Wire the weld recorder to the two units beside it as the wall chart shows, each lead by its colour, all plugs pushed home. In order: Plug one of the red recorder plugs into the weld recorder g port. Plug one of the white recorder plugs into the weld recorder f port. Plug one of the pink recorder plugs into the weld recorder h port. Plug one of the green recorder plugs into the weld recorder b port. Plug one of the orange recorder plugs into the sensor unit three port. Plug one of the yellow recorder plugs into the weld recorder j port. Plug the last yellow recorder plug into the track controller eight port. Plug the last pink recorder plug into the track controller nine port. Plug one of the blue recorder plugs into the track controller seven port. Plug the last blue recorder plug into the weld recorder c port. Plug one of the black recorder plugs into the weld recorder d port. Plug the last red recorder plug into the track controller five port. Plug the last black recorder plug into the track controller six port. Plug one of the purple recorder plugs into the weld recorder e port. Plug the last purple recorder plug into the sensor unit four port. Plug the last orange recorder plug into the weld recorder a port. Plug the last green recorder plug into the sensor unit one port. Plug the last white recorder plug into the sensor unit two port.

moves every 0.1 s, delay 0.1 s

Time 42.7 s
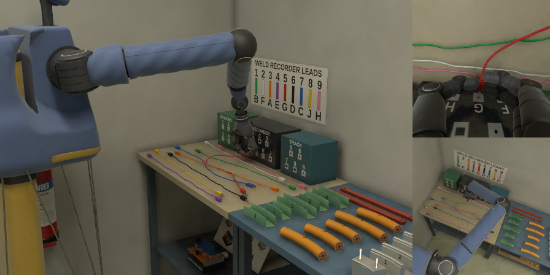C515 R544673816516598515445496583006t500485658i515512659m485514660e525538707

hold
R503498503
R507498505
R510499507
R512499508e498502511
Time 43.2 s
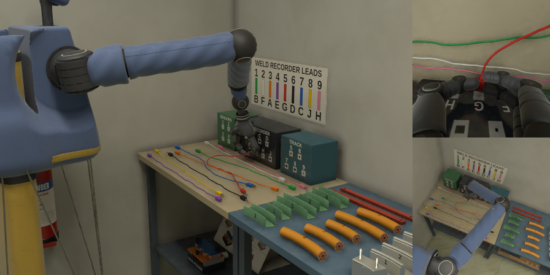C515 R545672817516598515445497583006t500485658i515512659m485514660e525538708

R512499508
R513498508
R509499506
hold
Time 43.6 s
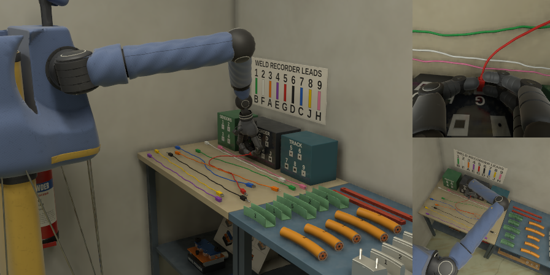C515 R549673819516598515445497583006t500484658i515512658m485514660e524538711

R504498503
R502498502
hold
hold
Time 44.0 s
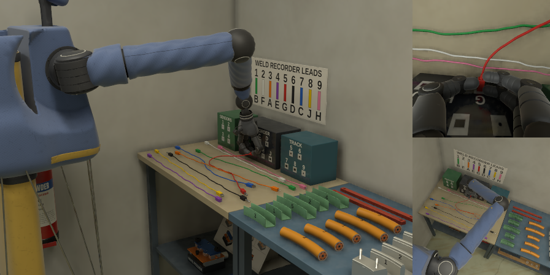C515 R549673819517597515445497583006t500484658i515512658m485514660e524538711

R500498502i500488494m500484492
R499498501t500511493i500493497m500490495
Rt500500498i500503500m500500498
R499499500t500493501i500510501m500508499
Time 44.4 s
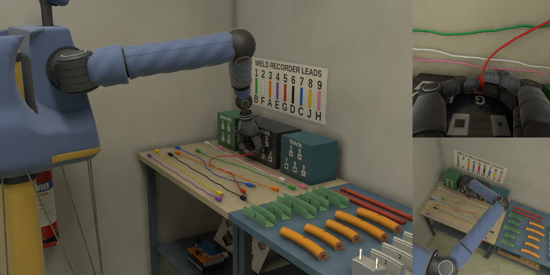C515 R549672819517597515445497583006t500484658i515512659m485514660e524538710

Rt500492502i500511502m500509500
R497498499t500492502i500509502m500509501
R490493496t500497500i500504501m500504501
R482488491i500501500m500501500
